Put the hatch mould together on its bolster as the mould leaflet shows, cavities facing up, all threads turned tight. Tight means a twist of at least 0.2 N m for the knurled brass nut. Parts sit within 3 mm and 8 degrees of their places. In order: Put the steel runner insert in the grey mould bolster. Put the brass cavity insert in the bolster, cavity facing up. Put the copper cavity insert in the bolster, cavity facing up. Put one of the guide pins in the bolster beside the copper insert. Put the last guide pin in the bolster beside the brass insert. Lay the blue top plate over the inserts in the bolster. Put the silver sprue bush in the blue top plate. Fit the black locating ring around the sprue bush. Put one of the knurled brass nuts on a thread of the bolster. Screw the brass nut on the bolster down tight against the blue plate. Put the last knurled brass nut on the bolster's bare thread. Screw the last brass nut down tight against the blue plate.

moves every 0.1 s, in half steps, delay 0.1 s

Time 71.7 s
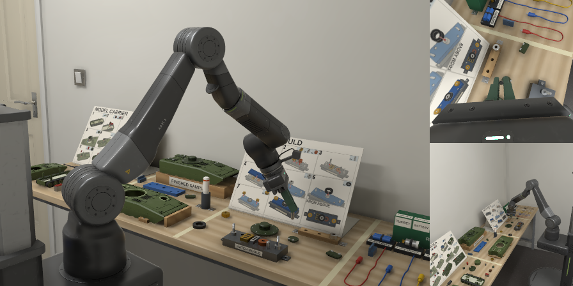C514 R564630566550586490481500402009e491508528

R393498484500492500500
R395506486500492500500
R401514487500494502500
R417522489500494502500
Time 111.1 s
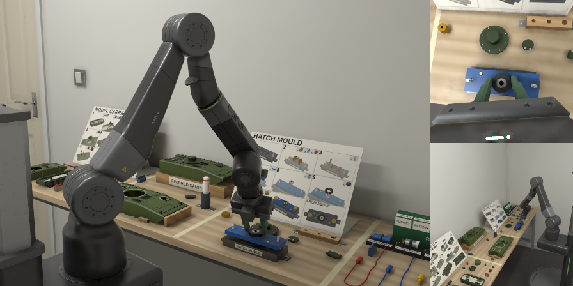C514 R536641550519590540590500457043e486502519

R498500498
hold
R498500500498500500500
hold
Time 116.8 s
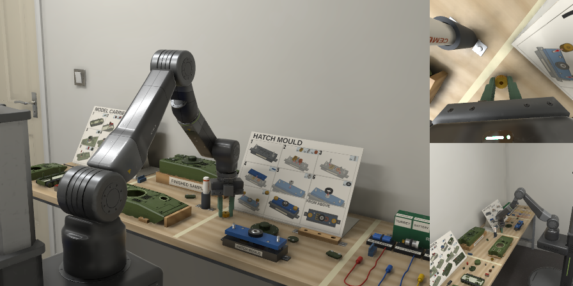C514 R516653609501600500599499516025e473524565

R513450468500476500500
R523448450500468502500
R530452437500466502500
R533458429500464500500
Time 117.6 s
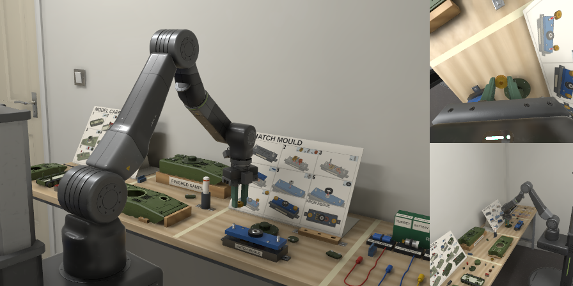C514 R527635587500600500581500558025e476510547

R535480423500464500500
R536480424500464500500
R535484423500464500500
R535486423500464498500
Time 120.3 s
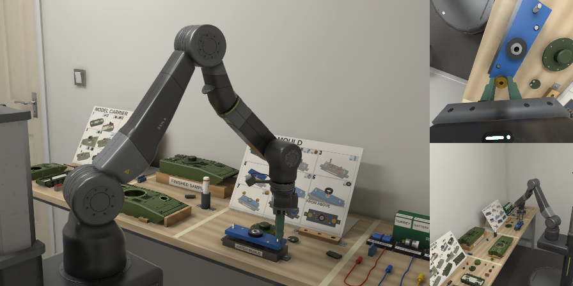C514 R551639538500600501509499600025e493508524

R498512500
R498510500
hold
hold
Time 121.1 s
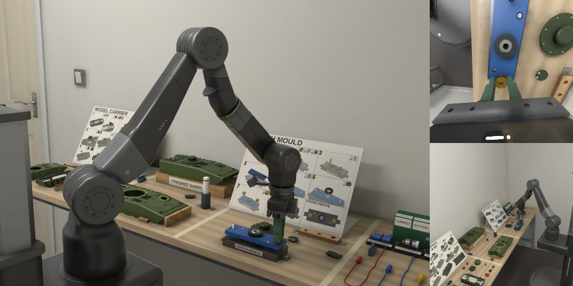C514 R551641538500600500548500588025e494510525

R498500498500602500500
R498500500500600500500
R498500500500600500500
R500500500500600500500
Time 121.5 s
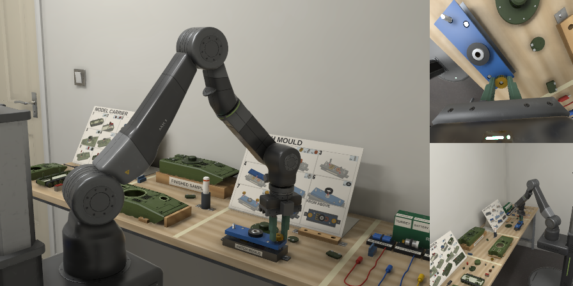C514 R551641538500600500596500529025e494510525

R500500498500600500500
R500500498500602500500
R500500498498602500500
R500500500500594500500
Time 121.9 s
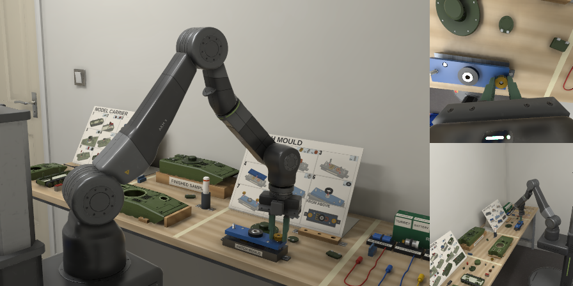C514 R550641538500600500588500453025e494510525

R500500498500558500500
hold
hold
hold
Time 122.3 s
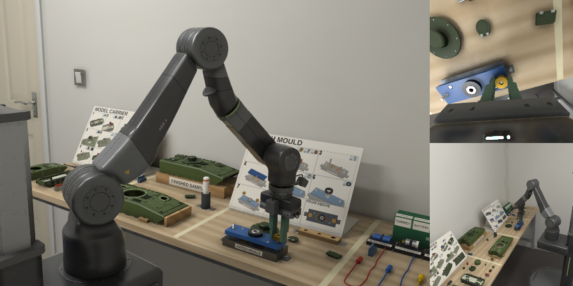C514 R550641538500600500567500426025e494510525

R500500498500500500510
R500500498500500500509
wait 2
R498498500500476500500
R498498500500434498500
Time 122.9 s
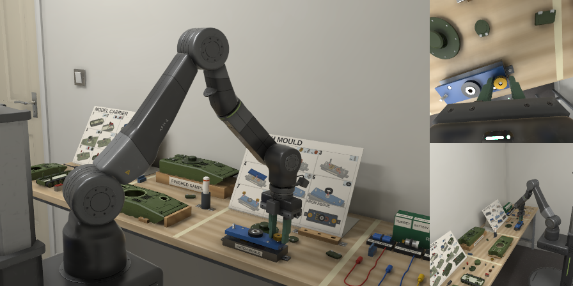C514 R551641538500600500567500425034e495510525

R498498500500406498500
R498498500500398500500
R498498502500398500500
R498498500500398500500
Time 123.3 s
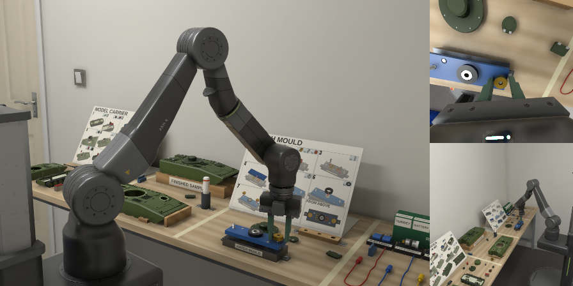C514 R551641538500600500598500479034e494510525

R496498499500398500500
R498498500500398500500
R498498500500398500500
R498498500500398500500
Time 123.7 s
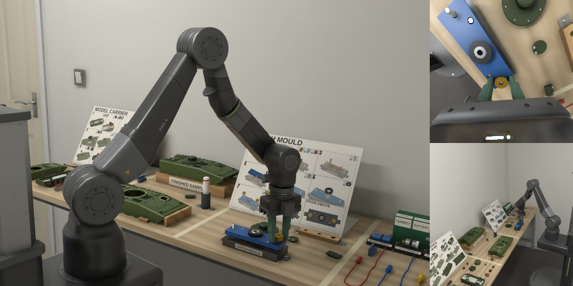C514 R551641538500600500584500554034e494510525

R498498500500398500500
R498498500500398500500
R498500500500398500500
R498500500500398500500
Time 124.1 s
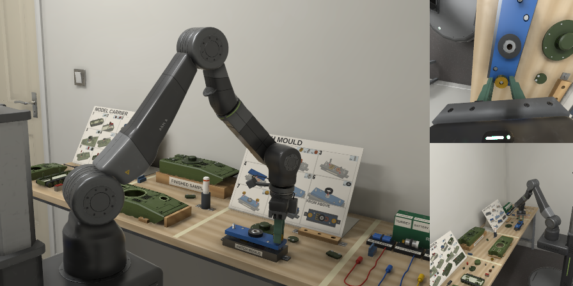C514 R551641538500600500522500598034e494510525

R498498500500398500500
R498498500500398500500
R498498500500398500500
R498498500500398500500
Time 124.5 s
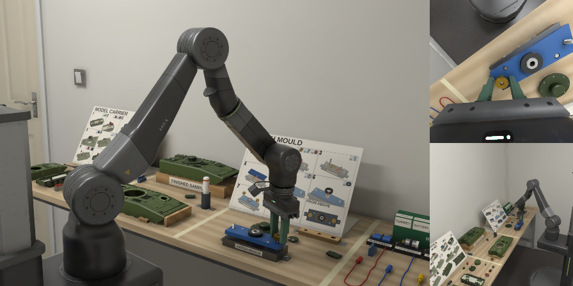C514 R551641538500600500446499584034e494510525

R498498500500398498500
R498498500500396498500
R496498499500396500500
R496500499500398500500
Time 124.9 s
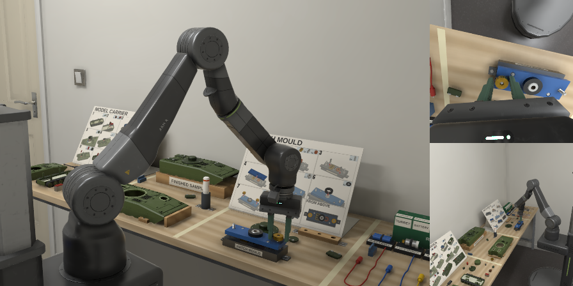C514 R551641538500600500402500521034e494510525

R498500500500398500500
R498498500500398500500
R498498500500422500500
R498498500500464500500
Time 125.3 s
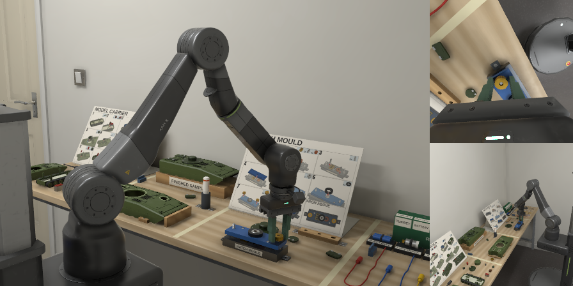C514 R550641538499600500416499446034e494510525

hold
hold
R498498500500500500466
hold
hold
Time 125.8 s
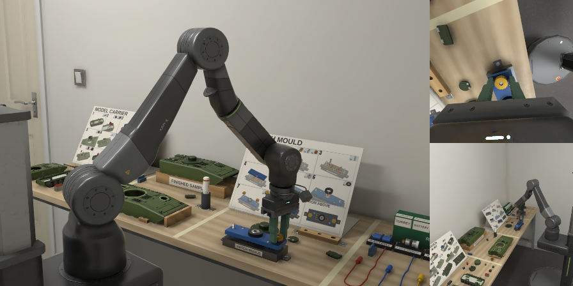C514 R550641538499600500426499433034e494510525

hold
hold
hold
R498498500500524500500
R498500500500566500500
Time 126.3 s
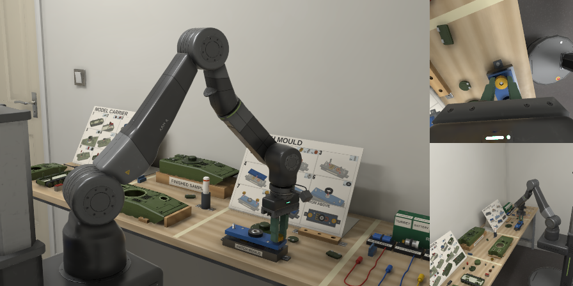C514 R551641538499600500426499433025e494510525

R498500500500592500500
R498500500500600500500
R498500500500602500500
R498500500500602500500
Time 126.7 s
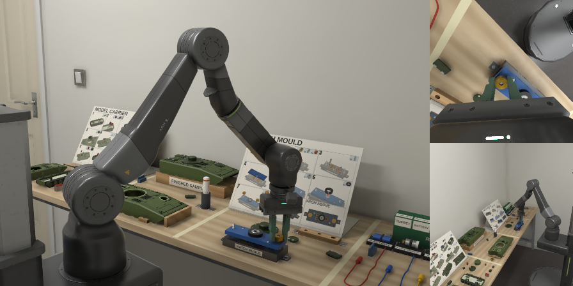C514 R550641538499600500401499488025e495510525

R498500500500602500500
R498500500500604500500
R500500500498604500500
R500500500498602500500
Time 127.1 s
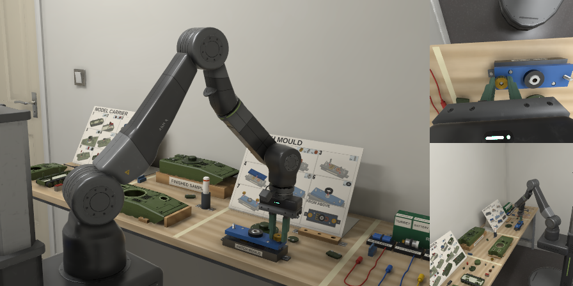C514 R550641538499600501422499562025e494510525

R500500500500602500500
R500500500500602498500
R500500500500602498500
R500498500500602500500
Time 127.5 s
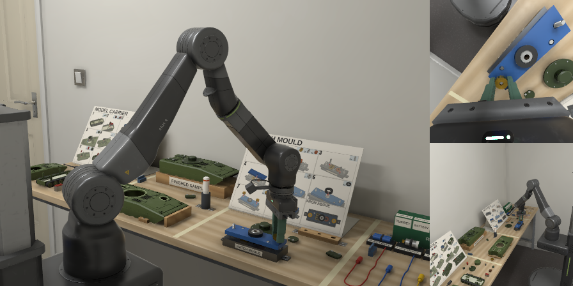C514 R550641538500600501489499599025e494510525

R500498498500602500500
R500498498500602500500
R500500498500602500500
R500500498498602500500
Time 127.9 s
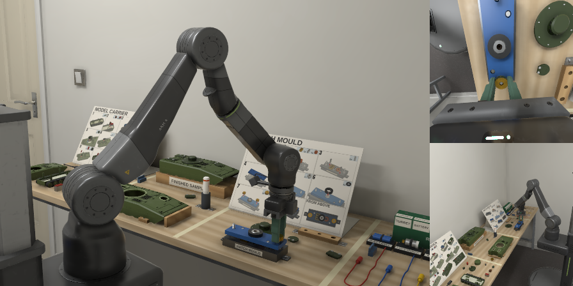C514 R550641538500600501562500578025e494510525

R500500498498602500500
R498500498500604500500
R498500498500604500500
R498500498500602500500
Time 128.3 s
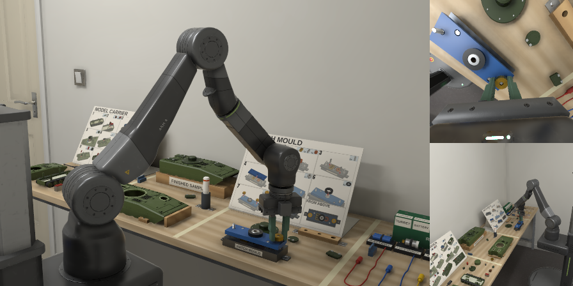C514 R550641539500600500599500511025e494510526

R498500498500602500500
R498498498500602500500
R498498498500578500500
R498498498500538500500
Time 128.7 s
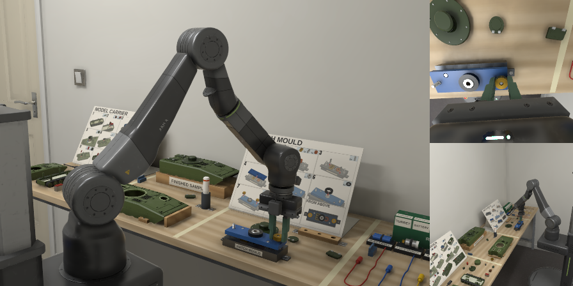C514 R551641538500600500578500438025e494510526

hold
hold
R498498498500498500510
R498498498500498500509
hold
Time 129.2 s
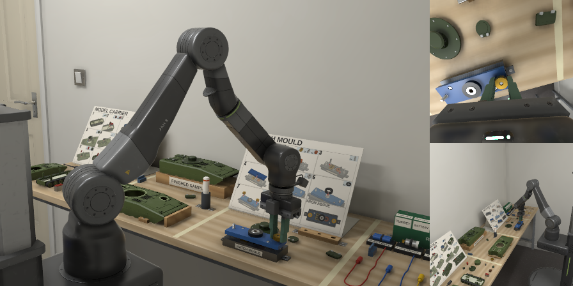C514 R551641538500600500567500426025e494510526

hold
hold
hold
R498500500500492500500
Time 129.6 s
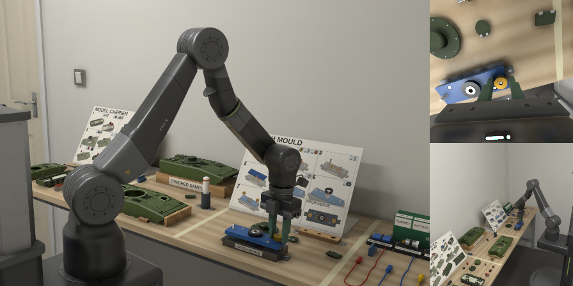C514 R551641538500600500567500426034e494510525

R498500500500456500500
R498498500500418500500
R498498500500402500500
R498498500500398500500
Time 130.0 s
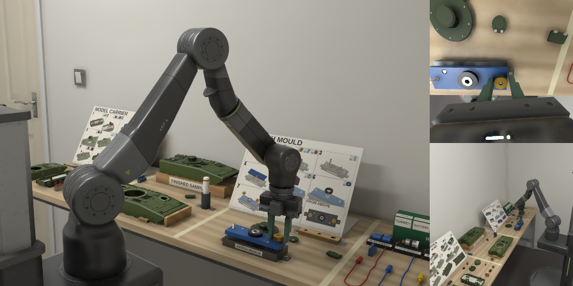C514 R551641538500600500592500460034e494510525

R498498500500398500500
R498498500500398500500
R498498500500398500500
R498498500500398500500
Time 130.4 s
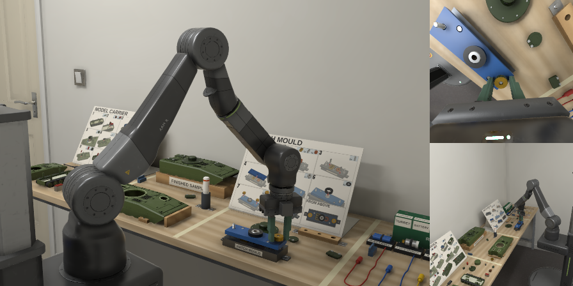C514 R551641538500600500593500536034e494510526

R496498499500398500500
R496500499500398500500
R498500500502398500500
R498498500502398500500
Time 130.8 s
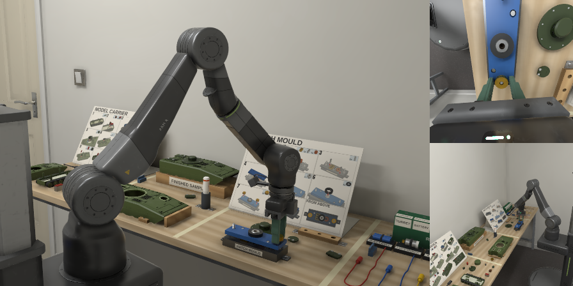C514 R550642538500600500540500592034e494510525

R498498500500398500500
R498498500500398500500
R498498502500398500500
R498498500500398498500
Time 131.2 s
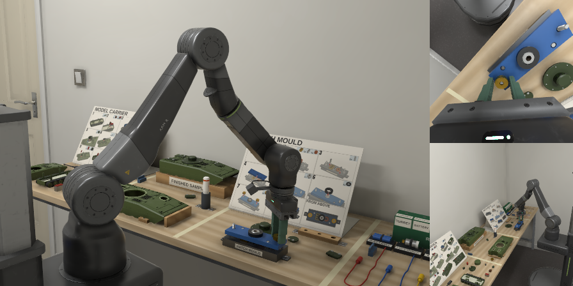C514 R551641538499600501464499593034e495510525

R498498500500396498500
R498498500500398500500
R498500500500398500500
R498500500500398500500
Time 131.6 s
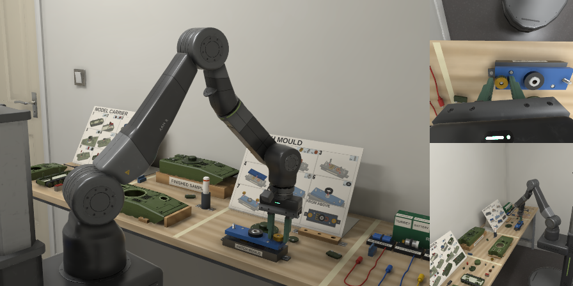C514 R550641538499600501409499540034e494510525

R498498500500398500500
R498498500500398500500
R498498500500398498500
R498498500500404498500
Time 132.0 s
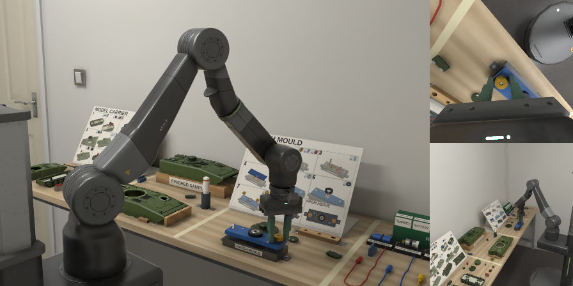C514 R551642538499600500407499464034e495510525

R498498500500440500500
hold
hold
R498498500500500500466
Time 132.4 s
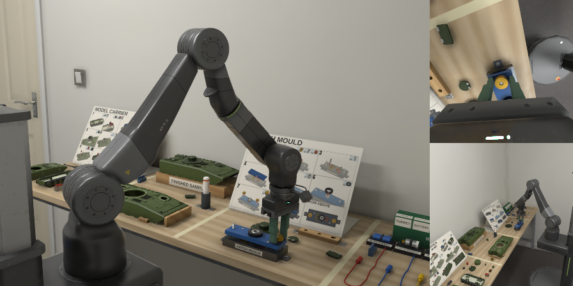C514 R551641538499600500426499433034e495510526

hold
hold
hold
hold
hold
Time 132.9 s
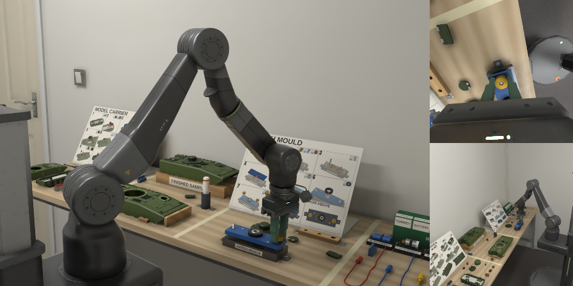C514 R551641538499600500426499433025e495510526

R498498500500508498500
R498498500500544498500
R498498500500582500500
R498500500500600500500
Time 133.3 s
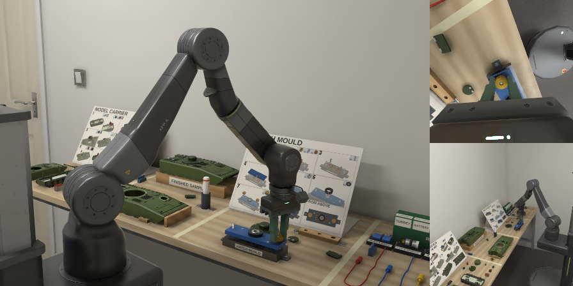C514 R550641538499600500412499452025e494510526

R498500500500602500500
R498498500500602500500
R498498500500602500500
R498498500500602500500
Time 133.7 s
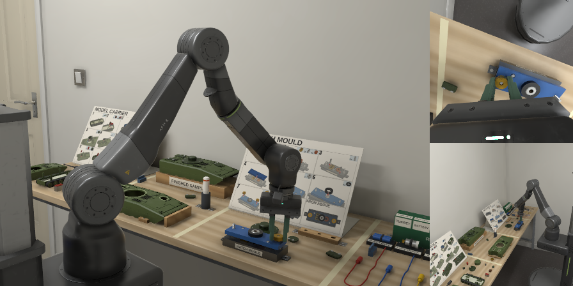C514 R550641538499600500404499528025e495510525

R498498500500602500500
R498498500500602500500
R498498500500602500500
R500498500500602500500
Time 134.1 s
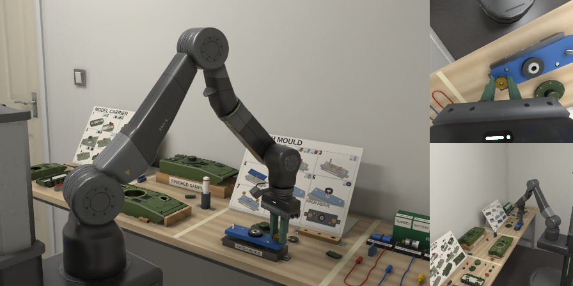C514 R550642538500600501451499587025e494510525

R500498500500604500500
R500498500500604500500
R500498500500602500500
R500498498500602500500
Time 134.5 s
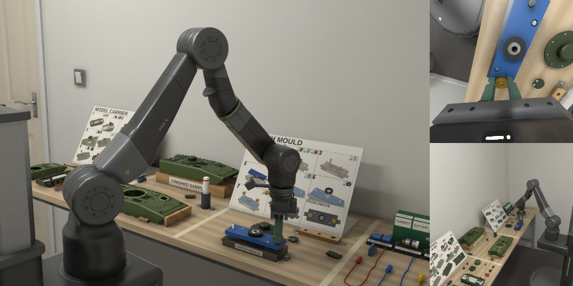C514 R550642538500600501528499596025e494510525

R500498498500602500500
R498498498500602500500
R498498498500602500500
R498498498500602500500
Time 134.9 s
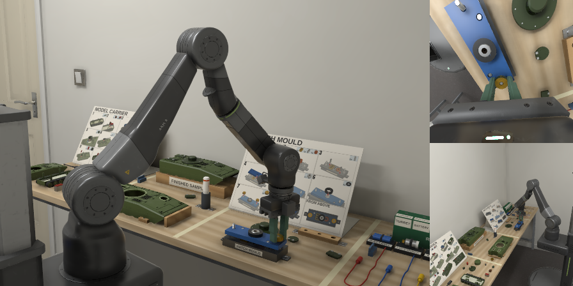C514 R550642538501600500587499549025e494510525

R498498498500602500500
R498500498500602500500
R498500498500604500500
R498498498500604500500
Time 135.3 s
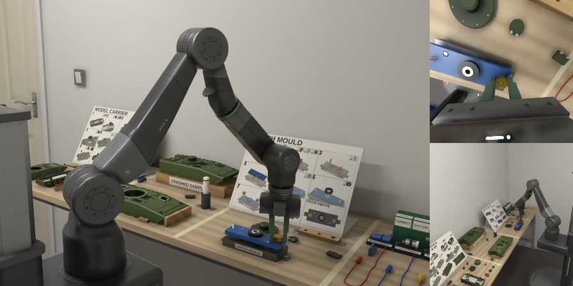C514 R551642538501600500596499473025e494510526

R498498498500594500500
R498498498500558500500
R498498498500520500500
hold
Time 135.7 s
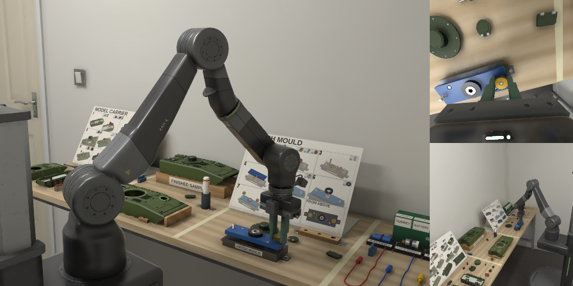C514 R551642538500600499567499426025e494510526

hold
R498498498500500500510
R498498498500500500509
hold
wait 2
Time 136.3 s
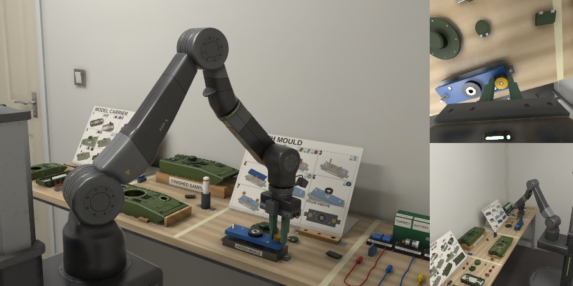C514 R551642538500600499566499425036e494510526

hold
R498500500500476500500
R498500500500436500500
R498498500500410500500
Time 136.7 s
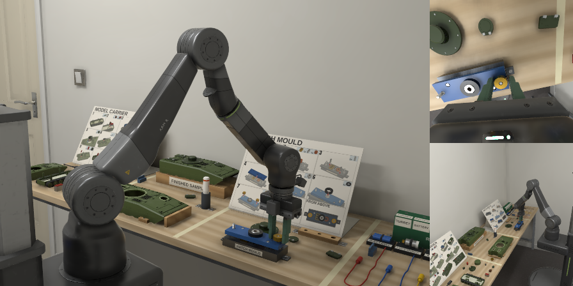C514 R551642538500600499577499436034e494510526

R498498500500402500500
R498498500500400500500
R496498499500400500500
R496498499500402500500
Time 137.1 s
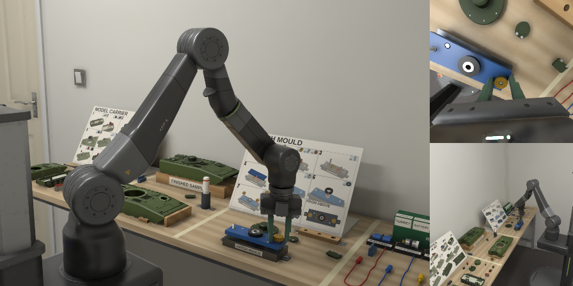C514 R551642538501600500600499505034e494510526

R498498500500402500500
R500500500500400500500
R498500500500400500500
R498498500500402500500
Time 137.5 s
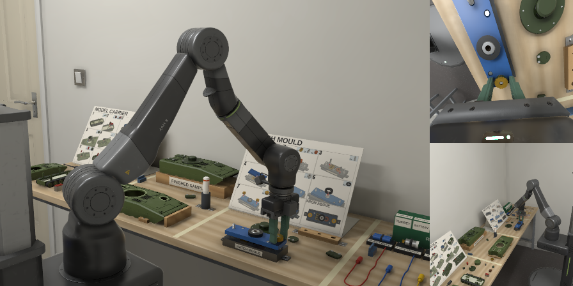C514 R551642538501600500569499573034e494510525

R498498500500402500500
R498498500500400500500
R498498500500400500500
R498498500500402500500
